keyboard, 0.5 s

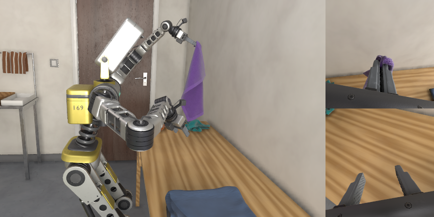R 108 387 1110, 46 74 49, 73 0 -68, 60. L 197 -28 1523, 87 47 -14, -16 0 -99, 3. Base. Camera 1363, 1 24 97, 100 -5 0

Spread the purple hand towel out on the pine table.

L> x2
